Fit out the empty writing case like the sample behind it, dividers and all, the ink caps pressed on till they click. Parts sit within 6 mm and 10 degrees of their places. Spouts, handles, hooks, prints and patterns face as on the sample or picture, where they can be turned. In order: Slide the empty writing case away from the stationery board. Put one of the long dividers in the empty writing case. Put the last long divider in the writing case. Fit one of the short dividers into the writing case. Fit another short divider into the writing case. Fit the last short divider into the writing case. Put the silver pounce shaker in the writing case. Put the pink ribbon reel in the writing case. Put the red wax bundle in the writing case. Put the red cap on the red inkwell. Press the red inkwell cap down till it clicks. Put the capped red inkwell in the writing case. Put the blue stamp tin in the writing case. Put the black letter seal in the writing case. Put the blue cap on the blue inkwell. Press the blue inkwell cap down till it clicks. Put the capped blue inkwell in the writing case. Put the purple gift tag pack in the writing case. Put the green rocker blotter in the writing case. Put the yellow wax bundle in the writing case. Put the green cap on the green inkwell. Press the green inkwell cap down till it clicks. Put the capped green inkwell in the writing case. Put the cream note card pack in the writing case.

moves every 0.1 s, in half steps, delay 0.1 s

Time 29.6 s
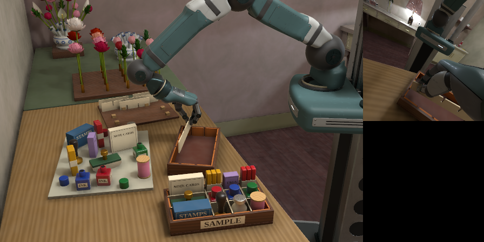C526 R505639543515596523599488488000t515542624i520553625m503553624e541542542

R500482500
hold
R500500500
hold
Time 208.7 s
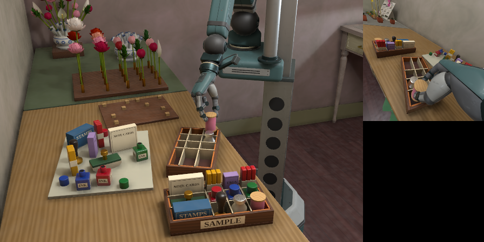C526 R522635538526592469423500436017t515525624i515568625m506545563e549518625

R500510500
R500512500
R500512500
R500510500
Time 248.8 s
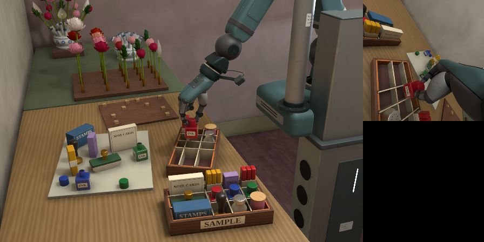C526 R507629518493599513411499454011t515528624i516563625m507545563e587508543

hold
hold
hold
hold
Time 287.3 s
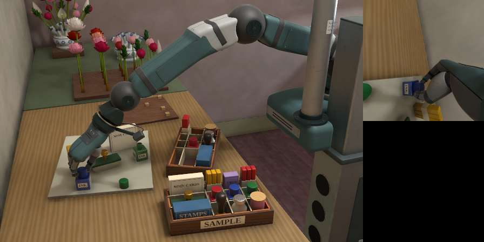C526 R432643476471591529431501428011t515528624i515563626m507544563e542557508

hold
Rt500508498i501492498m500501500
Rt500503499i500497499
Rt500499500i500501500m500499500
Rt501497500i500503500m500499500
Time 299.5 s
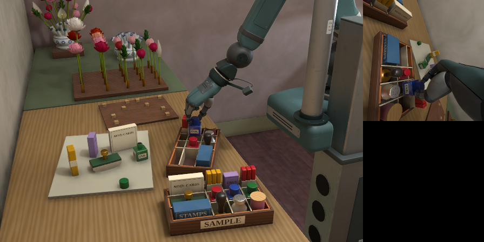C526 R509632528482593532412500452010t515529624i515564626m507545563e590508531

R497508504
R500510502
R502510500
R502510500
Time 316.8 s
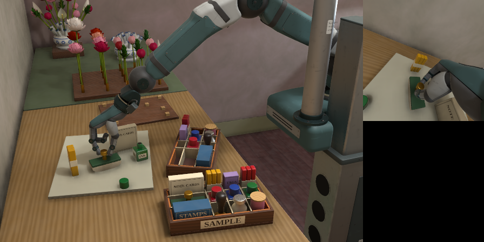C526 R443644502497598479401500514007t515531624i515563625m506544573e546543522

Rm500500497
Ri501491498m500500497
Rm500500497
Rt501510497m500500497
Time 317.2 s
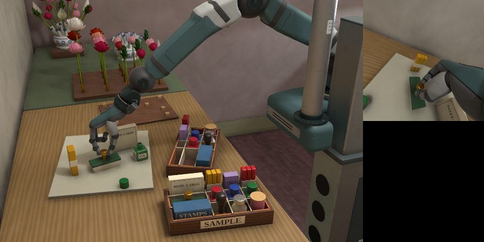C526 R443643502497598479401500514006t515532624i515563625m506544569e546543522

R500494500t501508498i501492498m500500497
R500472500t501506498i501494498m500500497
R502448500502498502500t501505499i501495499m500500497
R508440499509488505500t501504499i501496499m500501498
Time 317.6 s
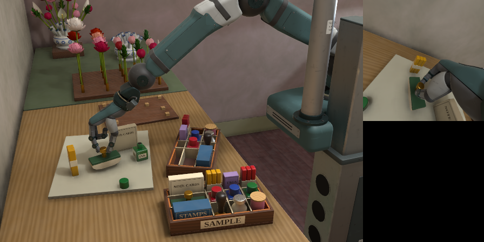C526 R443638502497598480401499513007t515532624i515563625m507544566e548540523

R517448496517478507500t501504499m500501500
R525458496519474509500t500503499i500497499m500500501
R535470495521472509500m500499502
R543478494521472509500m500499503
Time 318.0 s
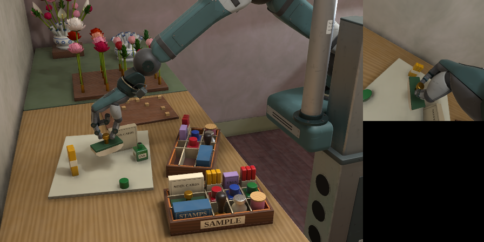C526 R448629502493599492400493494008t515531624i515563625m507544566e554532522

R547484495521472509500t500503500
R547490495521472509500i500498500
R547492495521472509500m500500501
R549494495521474509500t501502499m500500501
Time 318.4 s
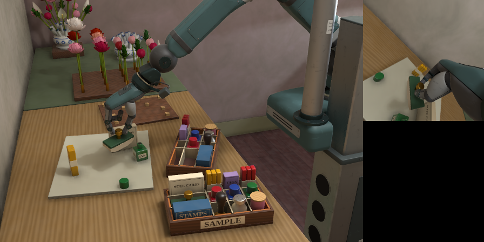C526 R458626502486599506405488472007t515532624i515564626m507543568e562525522

R549494495521474509500i501497499
R549494497523474509500m500500501
R547494497523474509500t500503500i501496499
R547496495523474509500
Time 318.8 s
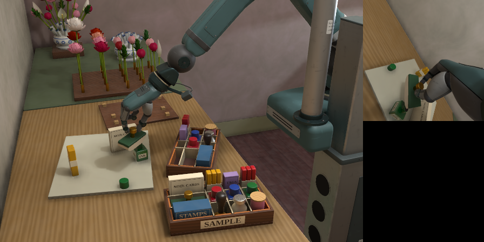C526 R468625501476595518413487452007t516531624i516563625m507543569e569519522

R549496495523474509500
R549496495523474509500
R549494497523474511500
R549496497523476511500
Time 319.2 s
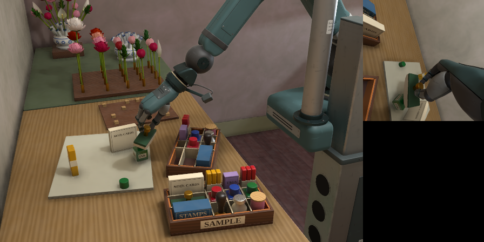C526 R478624501464589528425490434007t516531625i516563625m507543569e576515522

R549496497523476511500
R549496497523476511500
R549496497521476509500
R549496497516484504500
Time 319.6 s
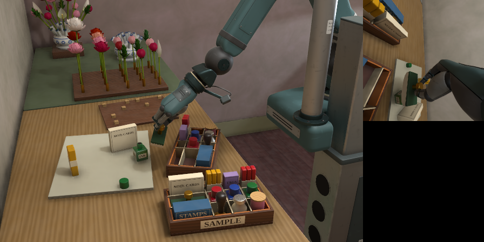C526 R488623500451580534439496420007t516531625i516563625m507543569e583512522

R549494499507492497500
R548492501494504489500
R546492501485516482500
R544496501481520477500
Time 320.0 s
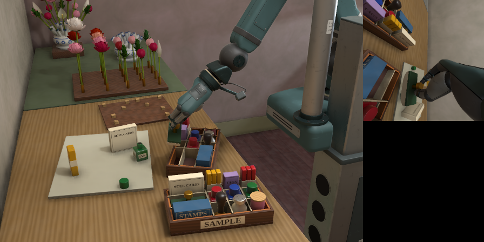C526 R498621500456584533438498422007t516531625i516563625m507543569e591508524

R540504500483520477500
R526518500489516482500
R508528499494510489500
R500522498
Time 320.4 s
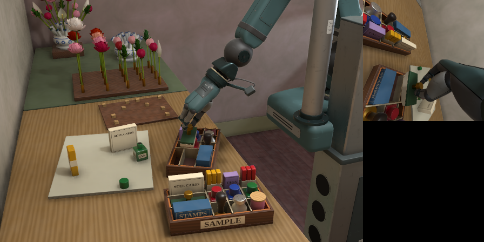C526 R505625500471591529429500429007t516531625i516563625m507543569e592508524

hold
R502500500
hold
Rt500505499i500496499
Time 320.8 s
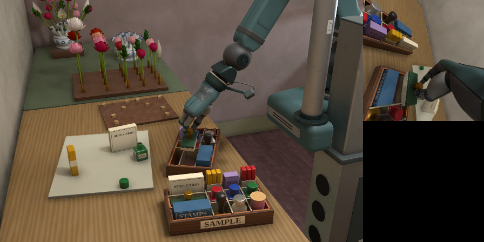C526 R505626500472592529429500430007t516531625i516563625m507543569e591508524

R500502500498502498500i500495499
R500506500499504496500t500506499m500501499
R500510500499502496500t500506498i501494498m500501498
R500510500
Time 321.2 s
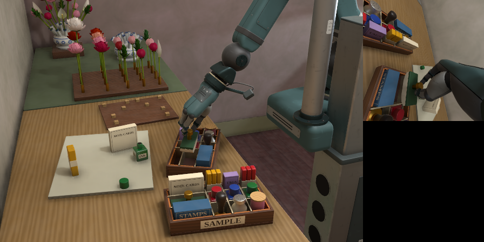C526 R505628500474592528428501431006t516532625i515563625m507544568e590509524

R500510500m500500498
R500512500
R500512500
R500510500
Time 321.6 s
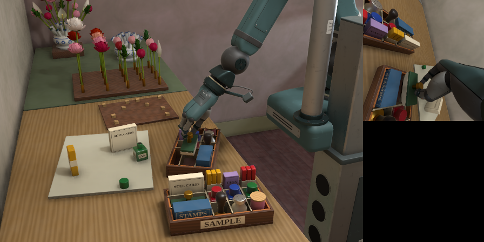C526 R505630500475592528428502431007t516532624i516563625m507544566e588510523

R502510500
R502512500
R500512500
R500510500
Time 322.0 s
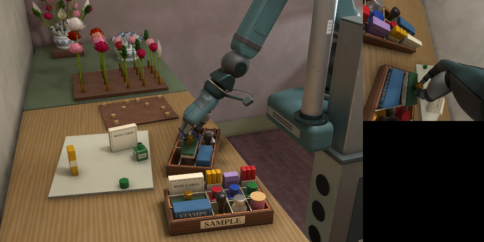C526 R505633500475592528428502431007t516532624i516563625m507544566e586511522

R500510500
R502510498
R500512498
R500510498
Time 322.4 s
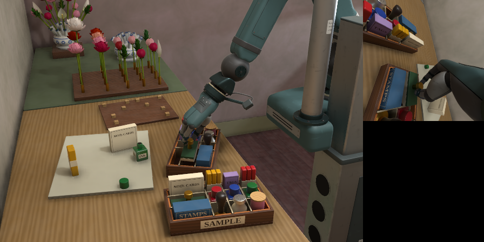C526 R505635500475593528428502431007t516532624i516563625m507544566e583511522

R500510500
R500510500
R500512502
R500512502
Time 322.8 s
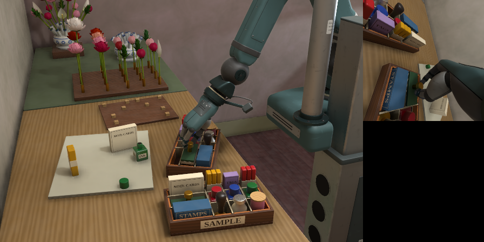C526 R505638500475593528428501431007t516532624i516563625m507544566e581513521

R500510502
R498510502500500500500
R498510502
R500510502
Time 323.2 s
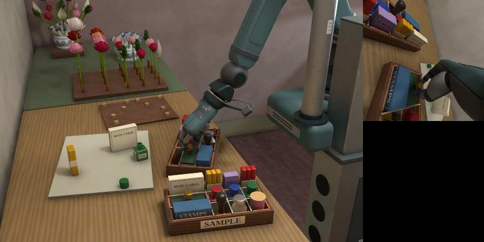C526 R504640500475592528428502431007t516532624i516563625m507544566e579514520

R500510502
R500512502
R500512502
R500510502500500500500
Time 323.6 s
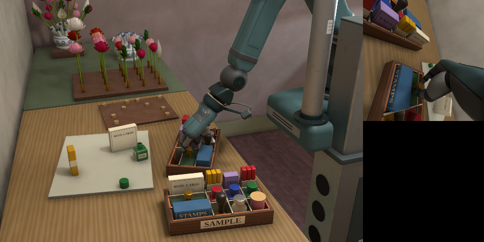C526 R504643500475592529428502431007t516532624i516563625m507544566e577515520

R500506500
R500502500
hold
hold
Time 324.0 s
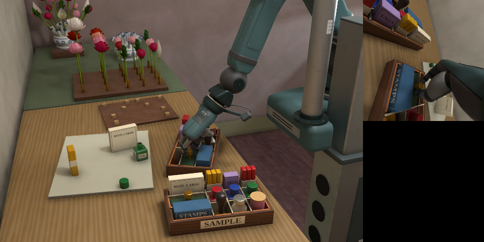C526 R504643500475592529428502431007t515532624i516563625m507544566e576515520

Rt500504499i500497499
Rt500501500i500499500
Rt500498500i500501500
Rt500497500i500503500
Rt500497500
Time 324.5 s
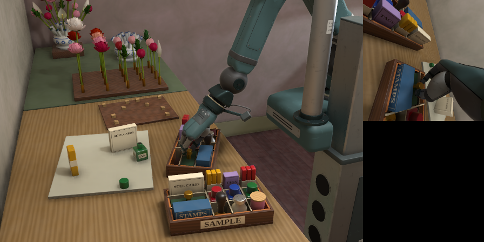C526 R504643500475592529428502431009t515530624i515564625m507544566e576515520

hold
R496494499t500495500i500503500m500500502
R484478500498502500500m500500505
R464464497496506497500i500503500
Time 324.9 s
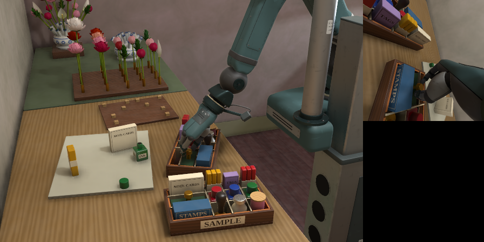C526 R503643500475592529428502431014t515526624i515567625m507544567e577515520

R434468494494510497500m500500502
R408478494494512497500m499500502
R394482492493514495500m499500502
R392482492493514495500
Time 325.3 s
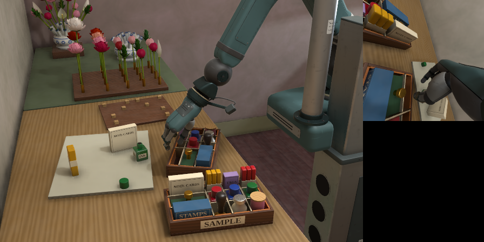C526 R488637499479594527422501437018t515524624i515570625m506544571e572518520

R394480492492514497500m500500502
R394480492492512499500m500500502
R394482492492512499500
R394482492492512497500
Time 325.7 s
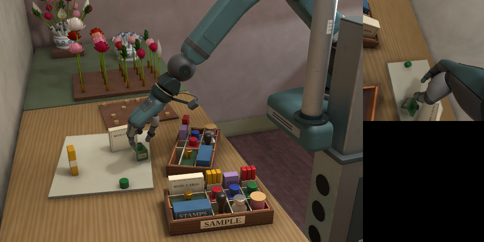C526 R465633497485596524416501445018t515524624i515570625m506543574e560527519

R392482492492512497500
R394482492492512499500
R394482492492512499500
R398482491494512499500
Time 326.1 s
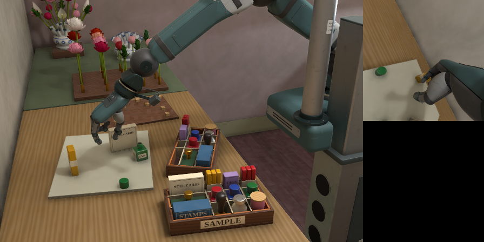C526 R442629496490598520412501453018t515524624i515570625m506543574e548541518

R406484492494510499500
R424488493494508499500
R450500497496506501500
R472508498
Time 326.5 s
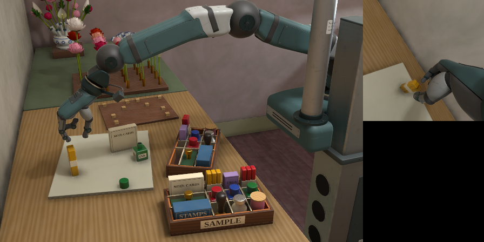C526 R424627494494599516408501460018t515524624i515570625m506543574e538561517

R488506500
hold
hold
hold
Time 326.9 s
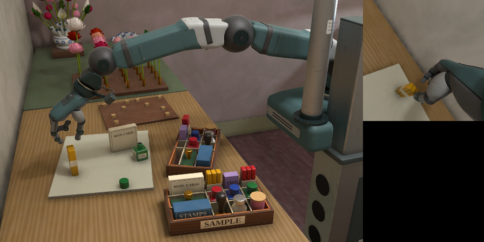C526 R422628494493599516408500460018t515524624i515570625m506543574e537564517

hold
R498516500
R500530500
R500534500
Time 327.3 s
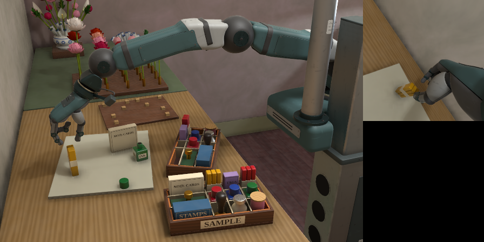C526 R422631494493599516408500460018t515524624i515570625m506543574e537566517

R500530500500502500500
R500524502
R500518502
R502510500500500500500
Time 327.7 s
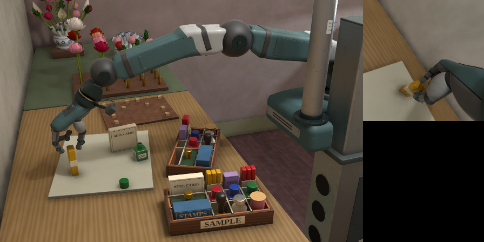C526 R422636494493599515408500461018t515524624i515570625m506543574e536568517

hold
hold
Rt500505500i499497500
hold
Rt500505500i500496500
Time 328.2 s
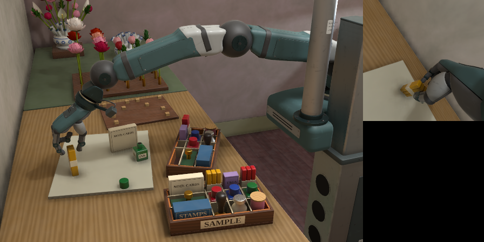C526 R422637494493599515408500461015t515526624i515569625m506543574e536568517

Rt500505500i500496500
Rt500504500i500496500
Rt500504500i500496500
Rt500505500i500496500
